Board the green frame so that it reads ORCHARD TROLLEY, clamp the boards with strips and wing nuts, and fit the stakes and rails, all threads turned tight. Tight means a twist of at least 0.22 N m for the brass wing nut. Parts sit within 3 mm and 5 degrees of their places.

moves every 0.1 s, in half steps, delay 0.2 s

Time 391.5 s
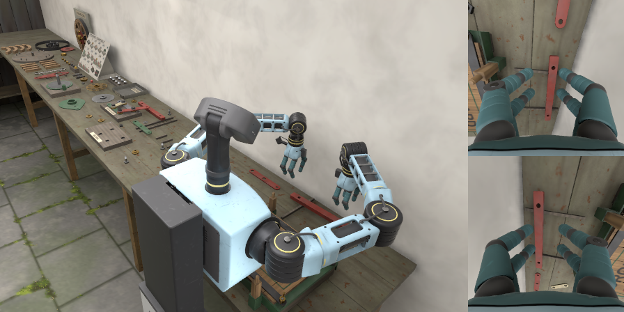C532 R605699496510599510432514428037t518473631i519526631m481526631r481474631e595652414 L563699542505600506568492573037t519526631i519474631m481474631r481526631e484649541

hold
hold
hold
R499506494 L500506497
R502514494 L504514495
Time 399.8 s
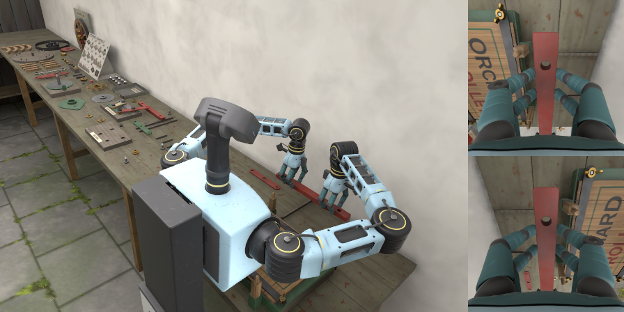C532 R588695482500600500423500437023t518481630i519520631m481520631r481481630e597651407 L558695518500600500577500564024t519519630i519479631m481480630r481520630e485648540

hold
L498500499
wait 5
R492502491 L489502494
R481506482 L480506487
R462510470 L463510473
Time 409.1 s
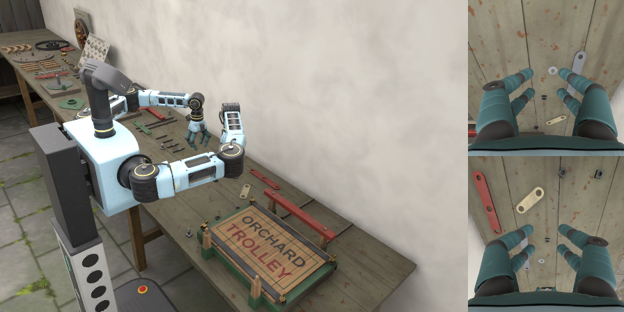C532 R494699565502600497421500438036t518474631i519526631m481527631r481473631e490653492 L456711614502600497578500562037t519527631i519474631m481474632r481527632e375656619

B488546500
B490540500
B491534500
B493528499
B495522500
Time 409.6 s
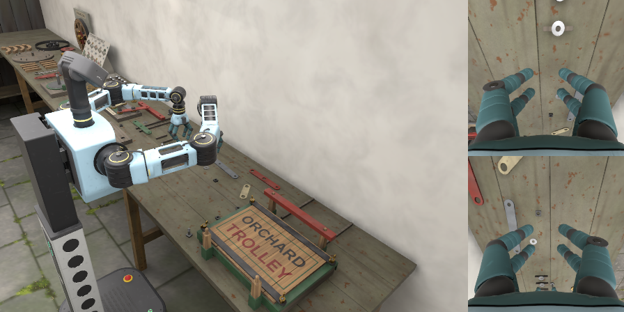C532 R474699580503600497421500438036t518474631i519526631m481527631r481473631e471653506 L435711629502600497578500562037t519527631i519474631m481474632r481527632e356656633

B496515500
B498508500
B499504500
B500506500
B500512500
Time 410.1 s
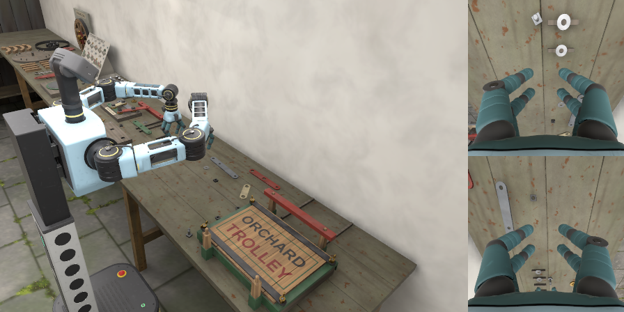C532 R466699585503600497421500438036t518474631i519526631m481527631r481473631e465653510 L428711634502600497578500562037t519527631i519474631m481474632r481527632e350656638

B500519499
B500526500
B500533500
B500539500
B500544499
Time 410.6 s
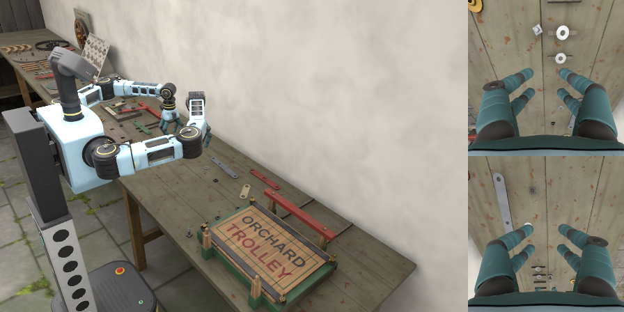C532 R460699593502600497421500438036t518474631i519526631m481527631r481473631e458653519 L421711643502600497578500562037t519527631i519474631m481474632r481527632e343656646

B500549499
B500554500
B500558500
B500561500
B500564499
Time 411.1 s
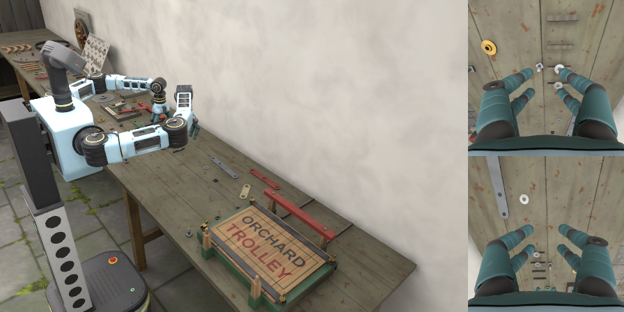C532 R445699611502600497421500439036t518474631i519526631m481527631r481473631e441653539 L406711661502600497578500562037t519527631i519474631m481474632r481527632e326656667

B500567499
B500569499
B500569500
B500569500
B500569500
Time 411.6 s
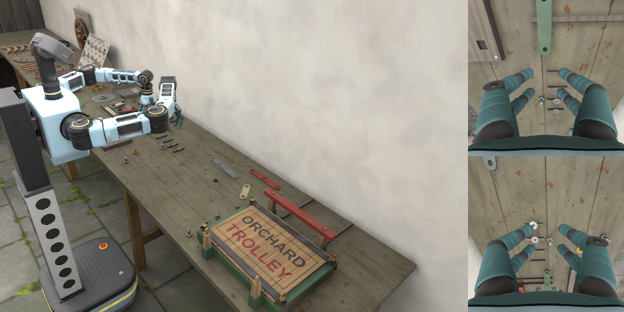C532 R423699638502600497421500439036t518474631i519526631m481527631r481473631e418653566 L384711688502600497579500562037t519527631i519474631m481474632r481527632e304656694

B500568499
B500566499
B500563500
B500560500
B500556500
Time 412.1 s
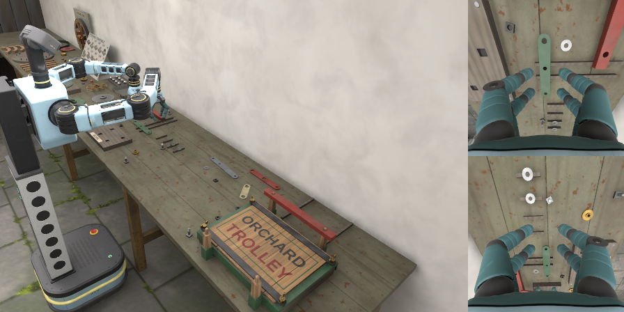C532 R400699667502600497421500439036t518474631i519526631m481527631r481473631e395653594 L361711716502600497579500562037t519527631i519474631m481474632r481527632e281656722

B500552499
B500547500
B500541500
B500535500
B500529499
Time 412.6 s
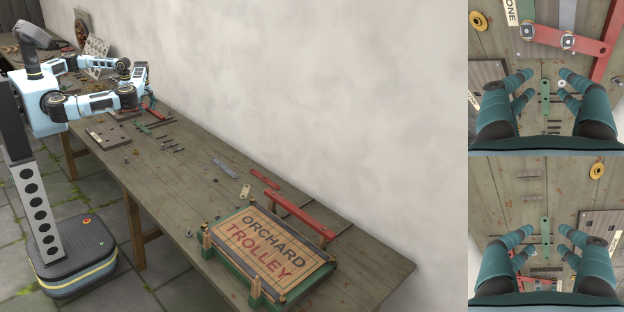C532 R381699690503600497421500439036t518474631i519526631m481527631r481473631e379653615 L342711739502600497579500562037t519527631i519474631m481474632r481527632e265656743

B500523499
B500516500
B500509500
B502504500
B508505500
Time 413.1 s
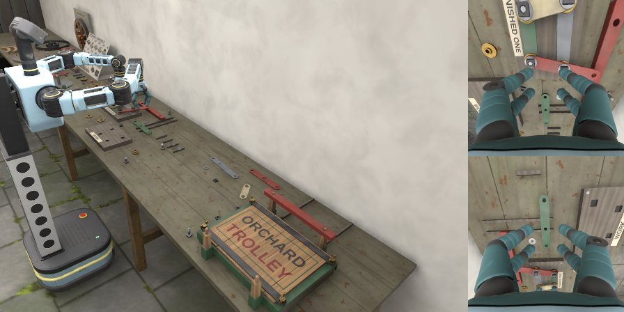C532 R374699698502600497421500439036t518474631i519526631m481527631r481473631e372653623 L336711748502600497579500562037t519527631i519474631m481474632r481527632e258656751

B519510500
B530516500
B539521501
B544524501
B547526500
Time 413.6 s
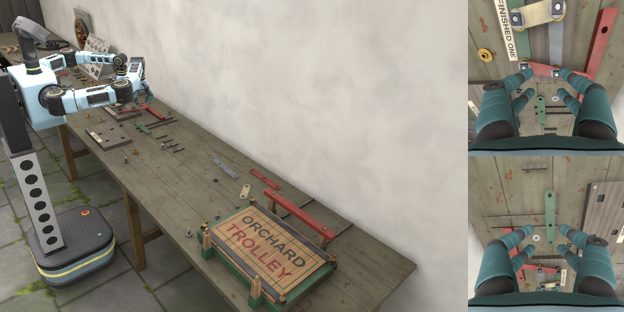C532 R378699707502600498421500439036t518474631i519526631m481527631r481473631e376653636 L340711756502600498579500562037t519527631i519474631m481474632r481527632e263656763

B547526500
B544524500
B537520501
B529516500
B519510500
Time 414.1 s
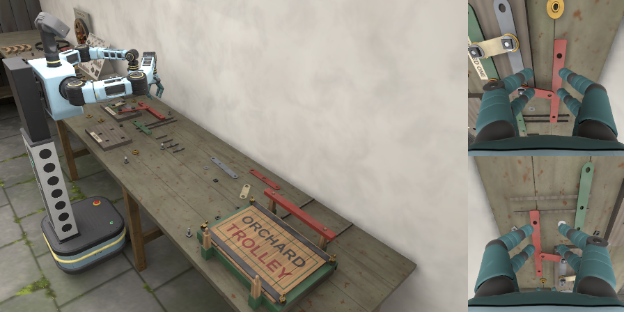C532 R389699734502600497421500439036t518474631i519526631m481527631r481473631e387653660 L350711783502600497579500562037t519527631i519474631m481474632r481527632e273656788

hold
hold
hold
hold
hold
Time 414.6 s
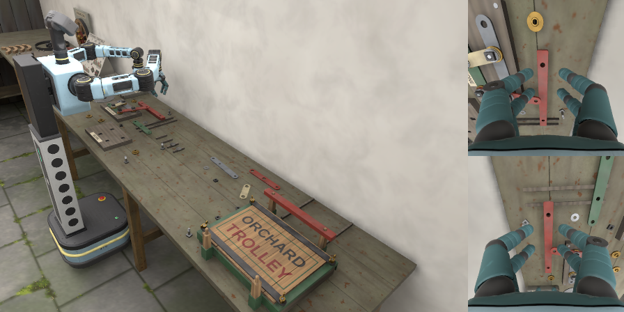C532 R391699740502600497421500439036t518474631i519526631m481527631r481473631e389653665 L353711789502600497579500562037t519527631i519474631m481474632r481527632e275656793

hold
hold
hold
hold
hold
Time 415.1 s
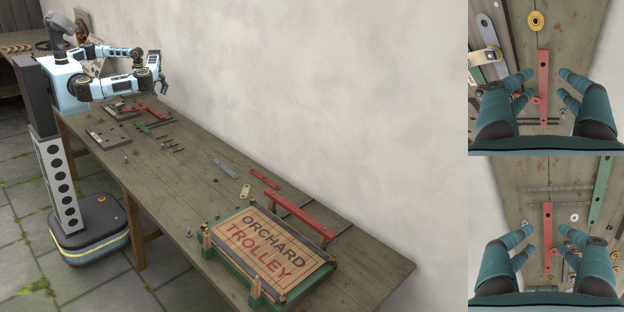C532 R391699740502600497421500439036t518474631i519526631m481527631r481473631e389653665 L353711790502600497579500562037t519527631i519474631m481474632r481527632e275656793

hold
R500506497 L502506494
R501514493 L507512488
R504530488 L512524479500502500500
R507546485 L516530477
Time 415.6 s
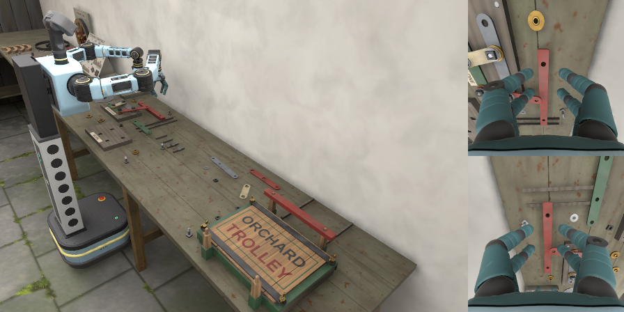C532 R391700740502600497421500439036t518474631i519526631m481527631r481473631e389653665 L353712789502600497579500562037t519527631i519474631m481474632r481527632e275657793

R509560482 L514528478
R512566481 L511520483
R509562482 L506512489
R507552485
R504536488
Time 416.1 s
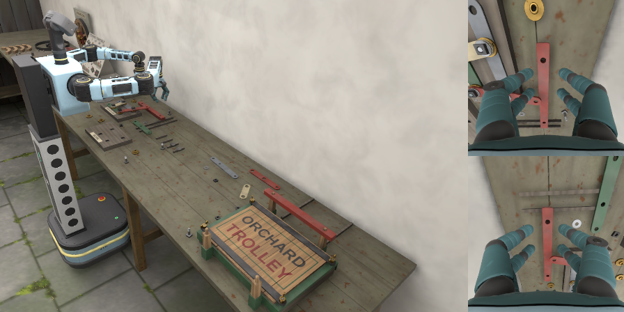C532 R393711737502600497421500439036t518474631i519526631m481527631r481473631e391658662 L356717785502600497579500561037t519527631i519474631m481474632r481527632e278659792

R503524492
hold
hold
hold
hold
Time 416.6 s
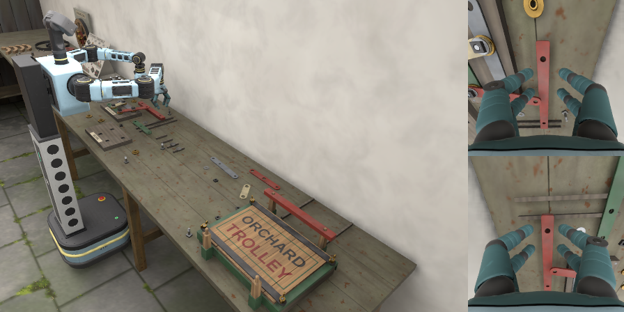C532 R394717735502600497421500439036t518474631i519526631m481527631r481473631e391661660 L356718785502600497579500561037t519527631i519474631m481474632r481527632e279659792

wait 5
R492506504t500499500i500501500m500501500 L499506494t499501500m500499499
R487514510 L500518490
R474530523 L504538482
R466544534 L504554478
R462550539 L506560477
R463550537 L503558480
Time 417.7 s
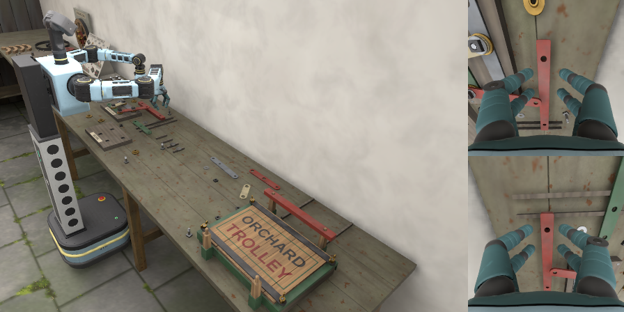C532 R391722739502600497421500439038t518473631i519527631m481527631r481473631e389663664 L357723783502600497579500561038t518527631i519474631m481473631r481527632e280661791

R473544527 L502548484
R483540515 L500540490
R491536505 L499536494
R496534499 L500534497
R498530499 L500528497
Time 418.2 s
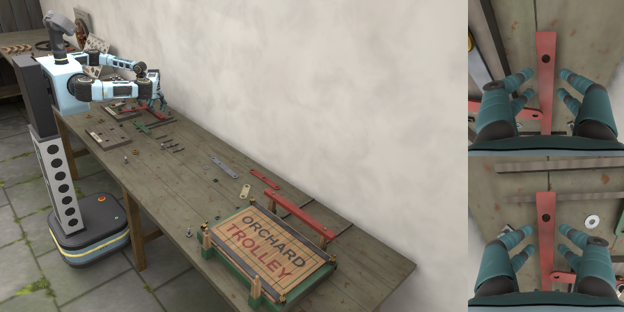C532 R386731745502600497421500439038t518473631i519527631m481527631r481473631e386667670 L358733780502600497579500561038t518527631i519474631m481473631r481527632e281666790

R498524499 L500520497
R498514499 L498512499
hold
L498500499
hold
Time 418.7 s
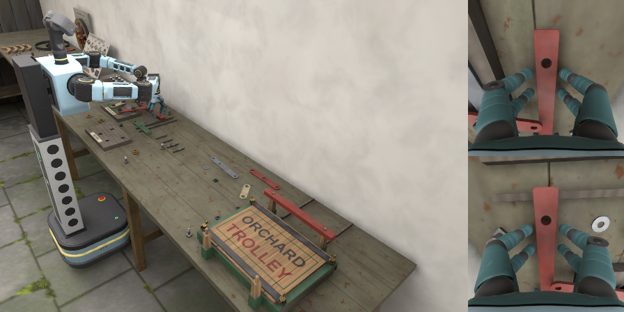C532 R386736745502600497421500439038t518473631i519527631m481527631r481473631e385669670 L358738780502600497579500561038t518527631i519474631m481473631r481527632e282668789

Rt500512500i500489500m500488500r500511500 Lt500488500i500511500m500511500r500494499
Rt500503499i500495499m500496499r500504499
Rt500508498i500486496m500487497r500512497 Lt500493500m500510500r500494499
Rt500502499i500497499m500497499r500502500 Lt500501499i500499500m500499500r500495500
Rt500510498i500488497m500488497r500512497 Lt500495498i500505498m500504498r500496499
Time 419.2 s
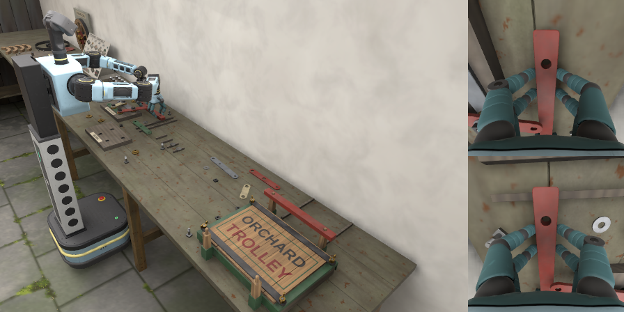C532 R386736745502600497421500439026t518478630i519521630m481521631r481478630e385669670 L358738780502600497579500561027t518522631i519478632m481479631r481522631e282668790

Rt500515496i500480493m500480493r500521493 Lt500487496i500515495m500514495r500487496
Rt500518494i500475490m500475490r500525490 Lt500482494i500525490m500525490r500478491
Ri500475489m500475489 Lt500481493i500528488m500527489r500475490
Lm500527488r500476490
Ri500474489
Rt500516494
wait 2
R503496500 L502496501
R506494502 L506492505
R511492509 L511490509
R514492511 L514492511
R516492512 L516492512
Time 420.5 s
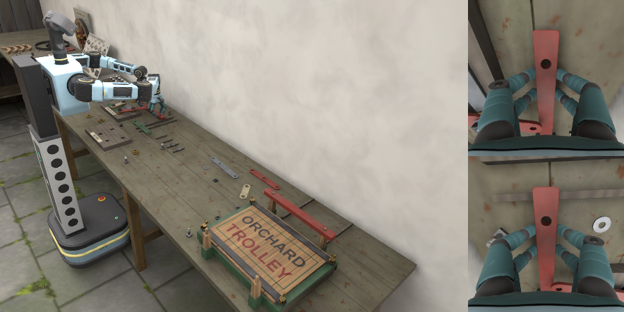C532 R387736745502600497421500439024t518481630i519521631m481521630r481481630e385669671 L359737781502600497579500561023t518519631i519480631m481480631r481520631e283667789

R515490509500500500500 L515490509
R512482507 L512482507
R509472505 L508472506501498498500
R503460502 L503460502
R502450501 L500450500
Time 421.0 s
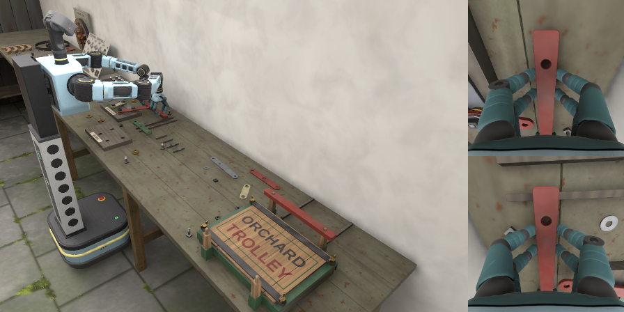C532 R390734748502600497421500439024t518481630i519521631m481521630r481481630e384668673 L362735783502600497579500561023t518519631i519480631m481480631r481520631e285667788

R498440499 L498440499
R498428496 L498428499
R498410496 L498410499
R498390496 L498390496
R495376494 L495374494
